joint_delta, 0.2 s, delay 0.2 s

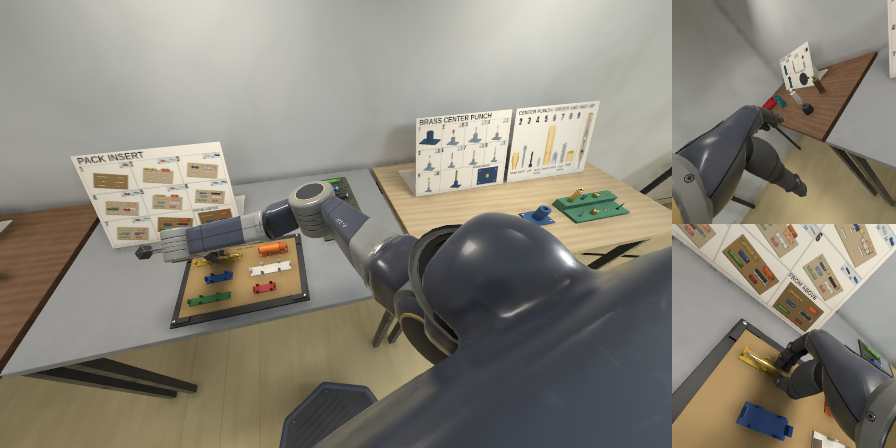R joints 0 74 -95 53 42 -74 92, 635 -19 34, 0 0 -100, 89 -46 0, 8, tips 15 35 124, 23 58 125, 6 58 125, -10 43 56, -22 42 51. L joints 20 35 14 118 -1 -94 -8, 484 427 254, 33 18 -93, -82 -43 -37, 96, tips 15 12 123, 21 -106 124, 4 -106 125, -13 -107 122, -28 -104 102. Torso joints 627. Base. Head -40 48. Camera 95 -50 627, 51 -43 -74, -64 -77 0

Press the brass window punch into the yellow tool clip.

R498497500494498504499507t500496500i500504500m500504500r500500500l500500500 L500500500499500501500500 B500500500
